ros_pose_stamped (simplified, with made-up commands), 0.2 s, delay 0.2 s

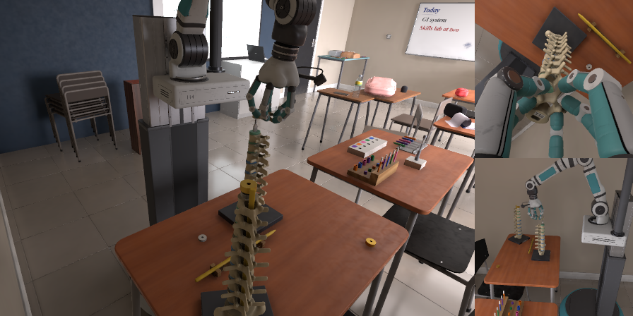R 516 4 353, -16 -2 -99, -18 -98 4, 30, tips 0 -21 143, 21 -7 144, 10 14 142, -14 27 145, -26 -13 145. Base. Camera 1040 -484 574, -72 54 -44, 58 81 5
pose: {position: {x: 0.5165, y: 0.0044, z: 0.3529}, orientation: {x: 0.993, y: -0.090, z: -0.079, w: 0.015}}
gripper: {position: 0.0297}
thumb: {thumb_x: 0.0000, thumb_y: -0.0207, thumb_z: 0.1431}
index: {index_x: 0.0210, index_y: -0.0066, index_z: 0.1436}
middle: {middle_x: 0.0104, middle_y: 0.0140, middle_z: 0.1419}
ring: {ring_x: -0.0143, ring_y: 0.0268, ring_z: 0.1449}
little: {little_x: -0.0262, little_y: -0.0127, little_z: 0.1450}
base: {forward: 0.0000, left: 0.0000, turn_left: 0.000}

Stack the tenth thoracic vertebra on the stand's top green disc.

pose: {position: {x: 0.5162, y: 0.0035, z: 0.3469}, orientation: {x: 0.993, y: -0.090, z: -0.080, w: 0.016}}
gripper: {position: 0.0152}
thumb: {thumb_x: 0.0000, thumb_y: -0.0210, thumb_z: 0.1435}
index: {index_x: 0.0173, index_y: -0.0057, index_z: 0.1420}
middle: {middle_x: 0.0104, middle_y: 0.0142, middle_z: 0.1421}
ring: {ring_x: -0.0130, ring_y: 0.0182, ring_z: 0.1423}
little: {little_x: -0.0202, little_y: -0.0066, little_z: 0.1424}
